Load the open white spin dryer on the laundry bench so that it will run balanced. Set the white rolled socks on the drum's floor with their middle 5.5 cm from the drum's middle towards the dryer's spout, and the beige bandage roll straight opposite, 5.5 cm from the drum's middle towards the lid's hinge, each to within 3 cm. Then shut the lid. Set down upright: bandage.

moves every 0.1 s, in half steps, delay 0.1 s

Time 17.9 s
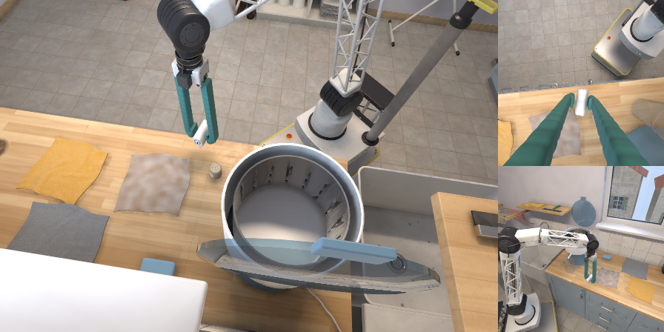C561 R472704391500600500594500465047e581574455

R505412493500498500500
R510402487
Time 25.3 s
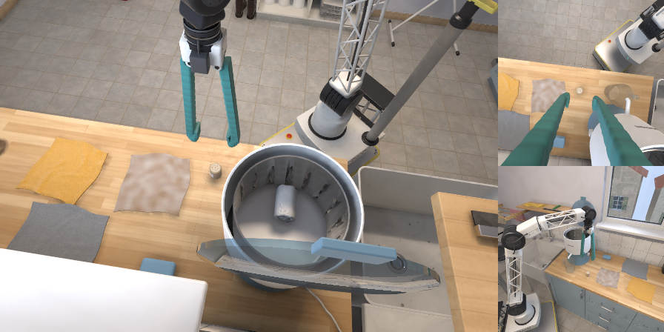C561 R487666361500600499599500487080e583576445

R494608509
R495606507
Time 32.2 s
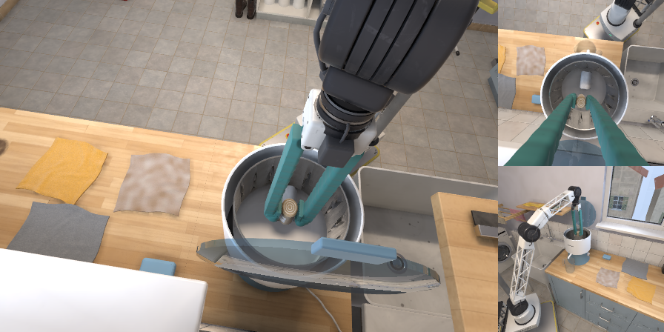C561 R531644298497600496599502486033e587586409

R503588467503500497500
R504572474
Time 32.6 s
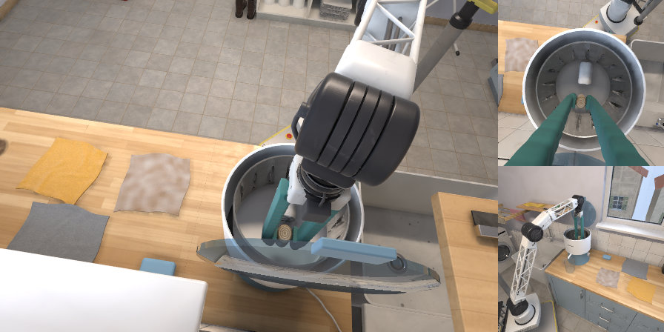C561 R531661292500600500599501487033e586589403

R500542496
R501538498
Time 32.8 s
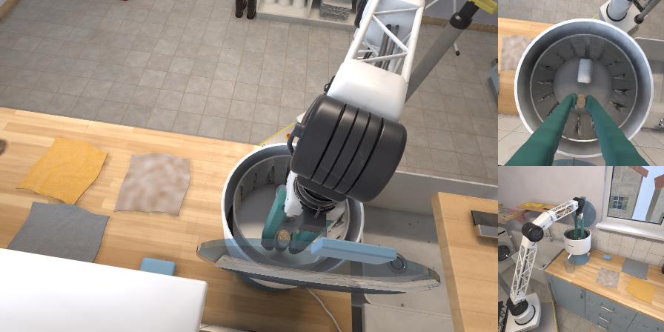C561 R531668290500600501599500486033e586590403

R500532500
R500518500
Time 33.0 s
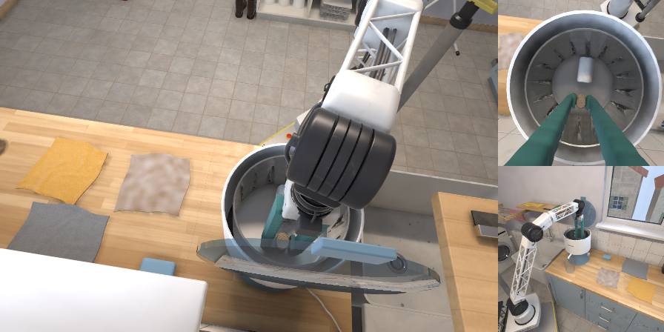C561 R532672290500600500599500486033e586589404

hold
hold
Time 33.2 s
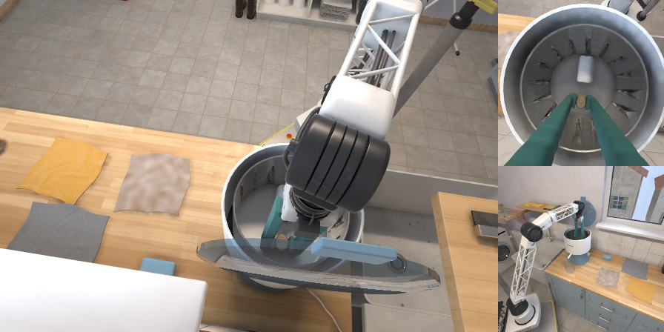C561 R532675290500600500599500486033e586589404

R500502500500500500525
hold
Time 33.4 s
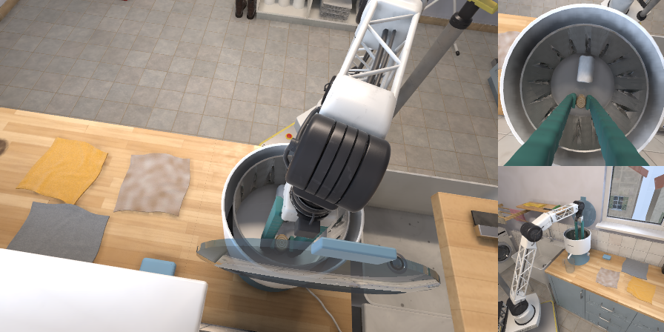C561 R532675290500600500599500486033e587589404

hold
hold
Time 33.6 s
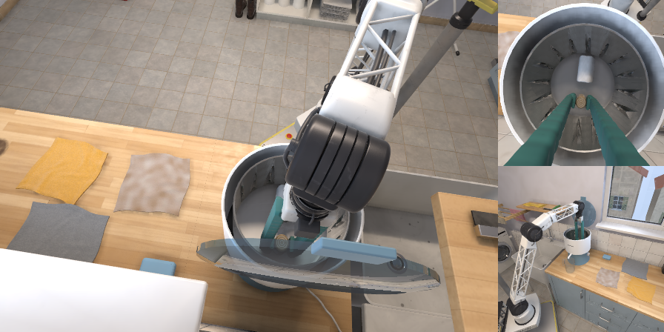C561 R532675290500600500599500486038e586589404

hold
hold
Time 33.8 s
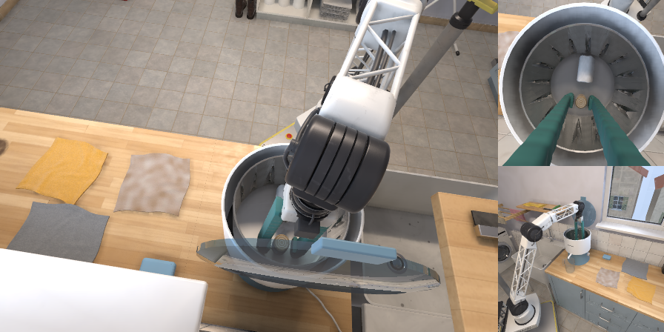C561 R532675290500600500599500486055e586589404

R499494502
R500472500
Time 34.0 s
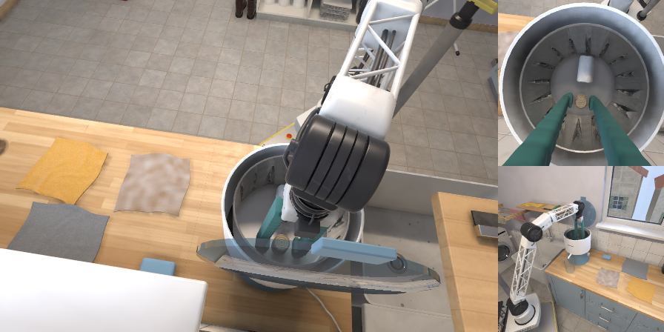C561 R532675290500600500599500486058e587589404

R500444500
R501420503497500501500
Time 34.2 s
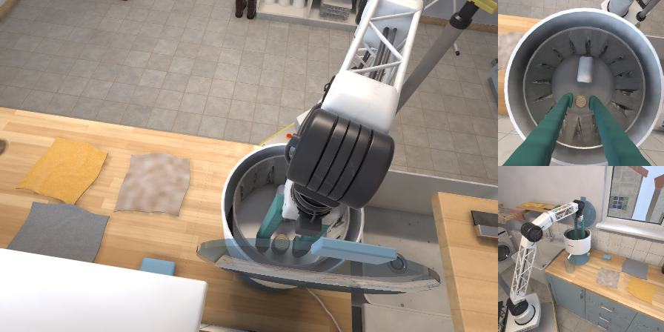C561 R532671290500600500599500486058e586589404

R501404509493500501500
R500402515482500501500
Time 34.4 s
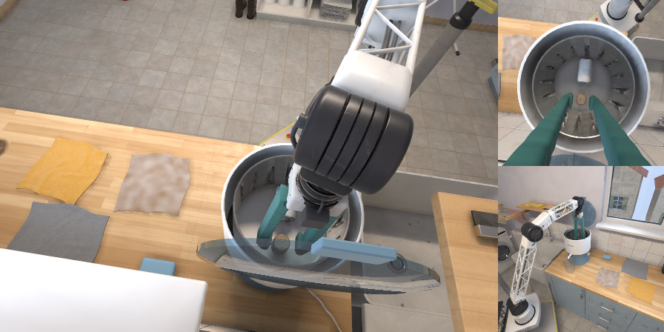C561 R532664290500600499599500486058e586589404

R501410518473500502500
R502402520468500504500
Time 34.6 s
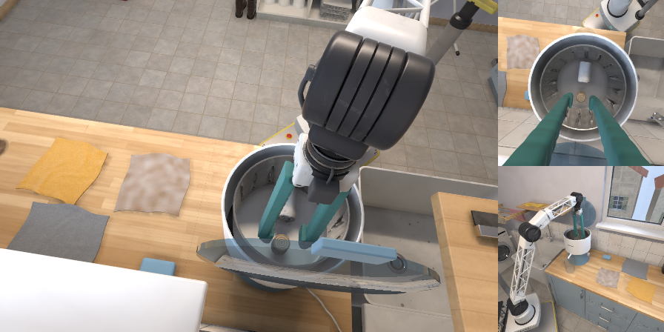C561 R532652292499600491599500486058e587587408

R502394516465500505534
R501392509465500505500
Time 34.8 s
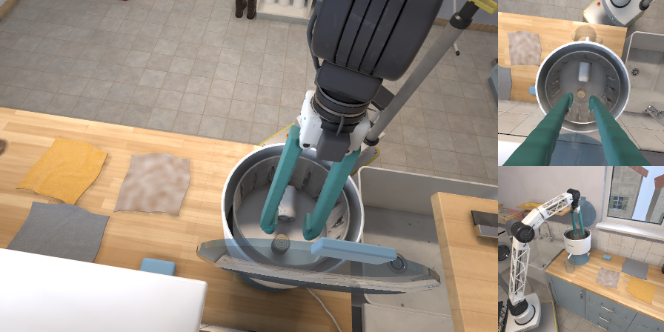C561 R532641293497598479599500486058e591581420

R499394502465500505500
R499396493468500504500
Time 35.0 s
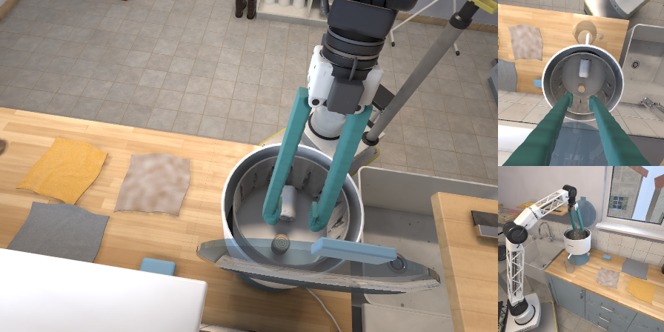C561 R532629294496594467599500487062e595577431

R499390487468500504500
R498390480468500504500
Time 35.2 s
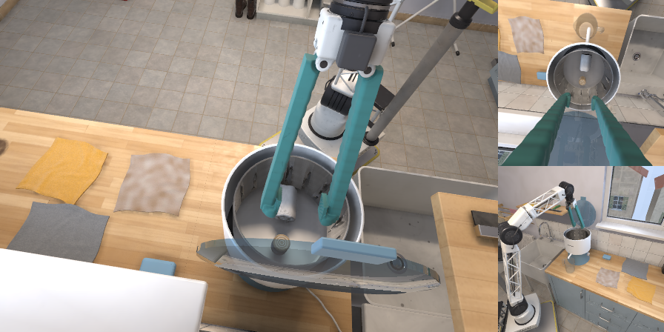C561 R532618293495590457599500487078e598574438

R498390480470500505500
R496390477472500506500
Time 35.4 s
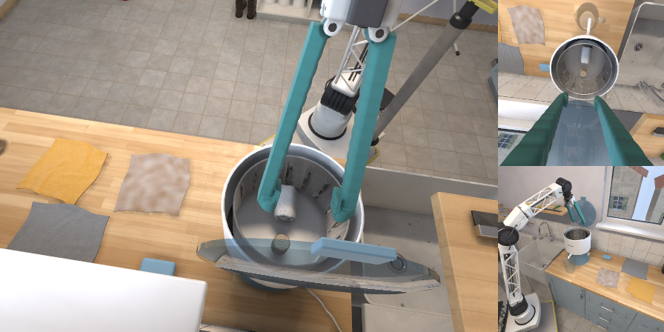C561 R532609292494586450599500487091e600573443

R496392477472500504500
R496390479471500503500
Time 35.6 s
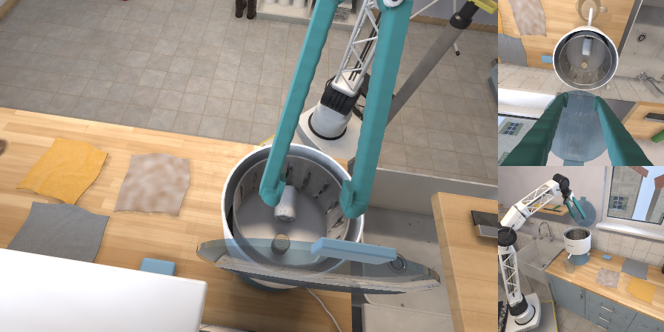C561 R531594288492580440599500487092e601572446

R496392479470500505500
R498396478468500504500
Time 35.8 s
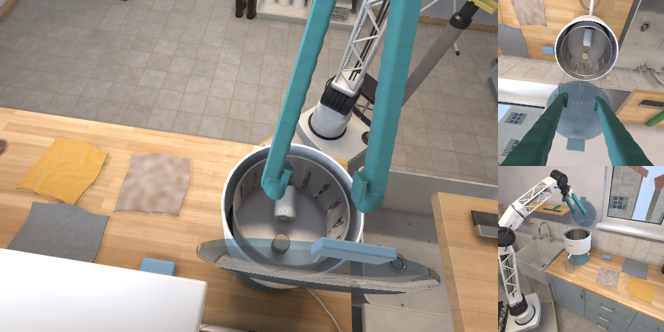C561 R531583286491573432599500487092e602572448

R496406477466500504500
R493412474475500503500
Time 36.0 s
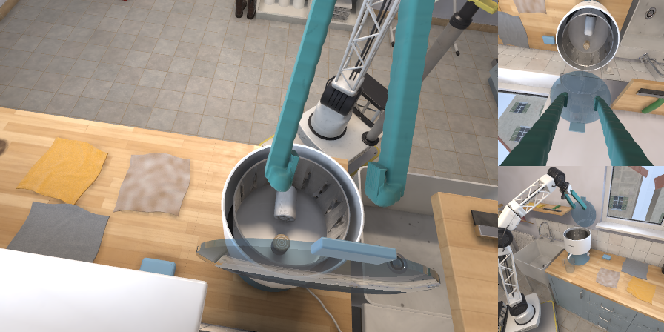C561 R531572284490566425599500487092e603571451

R496416468
R494440461
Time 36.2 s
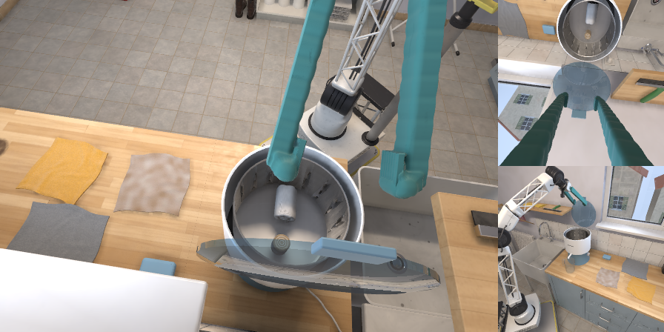C561 R530562282490560421599500487092e604571453

R498458469
R499478482496500500500
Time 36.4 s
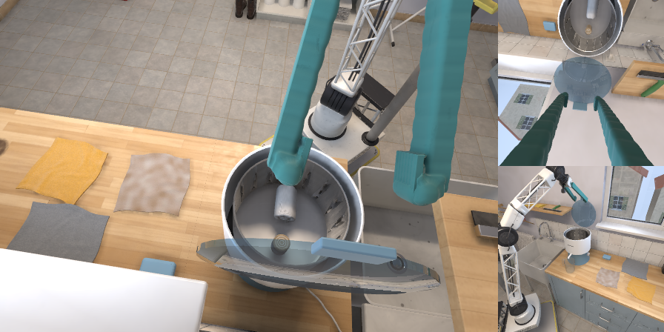C561 R530556278489560421599500487092e599573445

R499494493
hold
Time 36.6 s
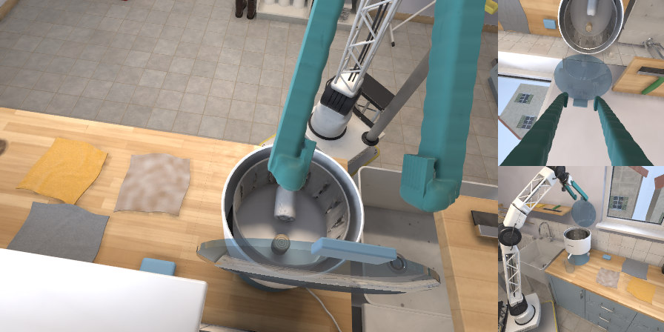C561 R530555276489560421599500486092e597574442

hold
hold
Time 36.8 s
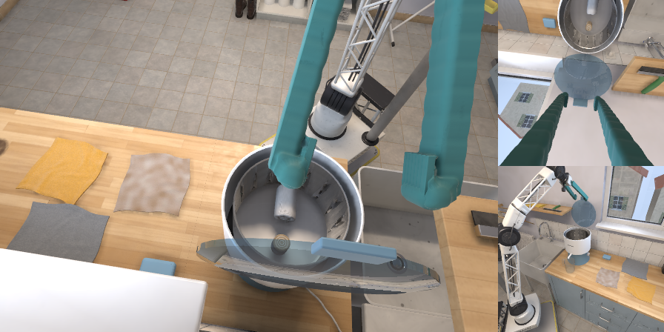C561 R530554276489559420599500487092e597573443

hold
R497500481
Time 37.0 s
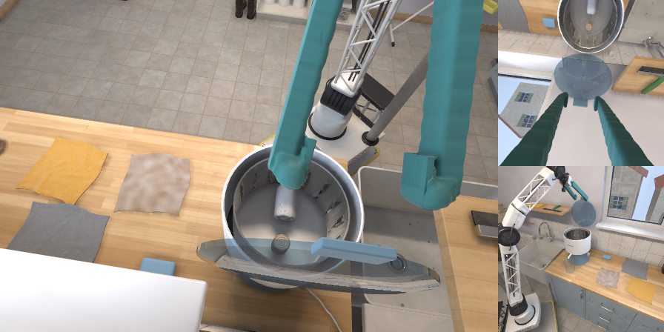C561 R530554276489559420599500487092e598573443

R494502461
R491506447
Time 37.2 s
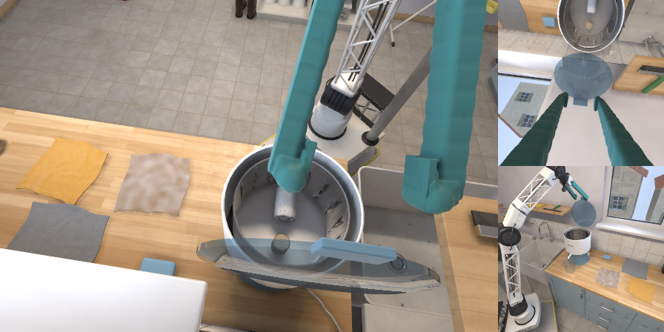C561 R529554274489559420599500486092e597574442

R492502449500500500486
R496500457
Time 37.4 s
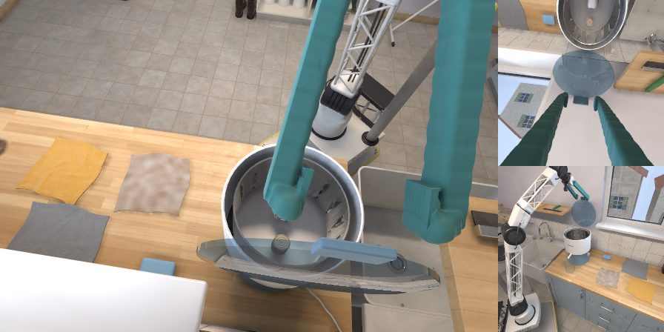C561 R528555268489559420599500486092e594576436

R496502466
R498498484
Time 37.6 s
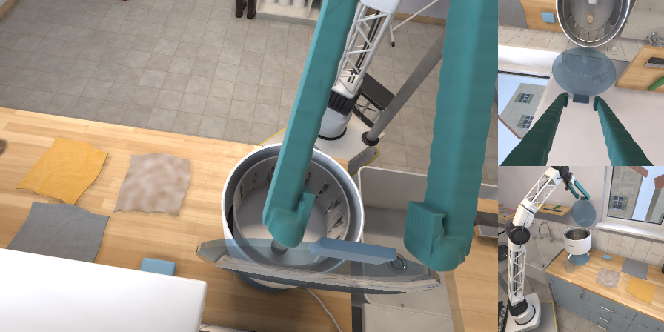C561 R528555264489560421599500486086e591578430

hold
R499498502
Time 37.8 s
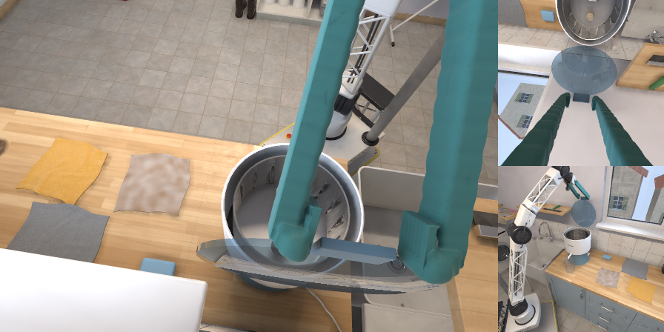C561 R528555262489559420599500486078e590579427

R499500502498500499479
R500500500
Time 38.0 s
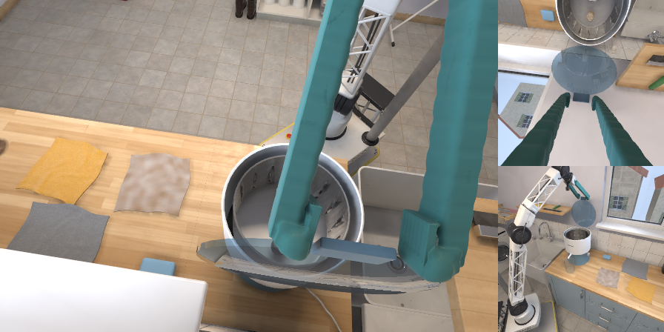C561 R528555262489559420599500486076e590579428

hold
hold
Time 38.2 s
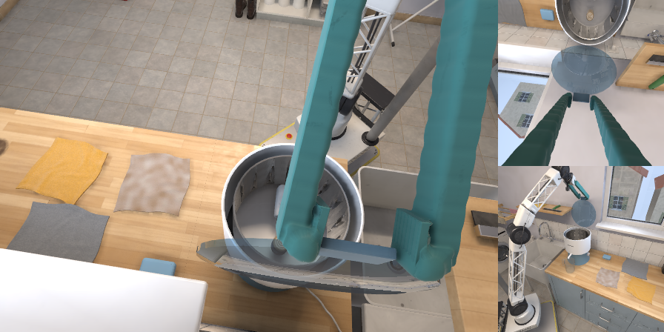C561 R528555262489559420599500486061e591578429

R500500504
R503500525502500501500
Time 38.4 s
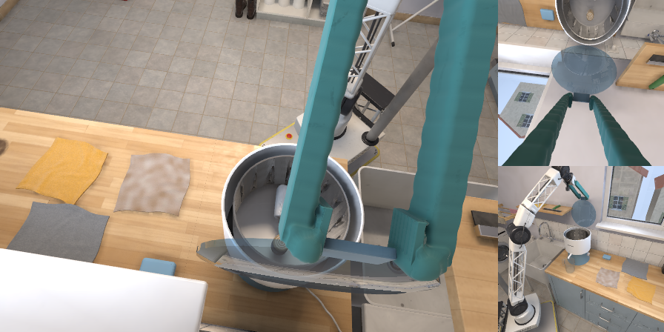C561 R528555262489559420599500486060e591578429

R507502552504500500500
R511506580504500500500
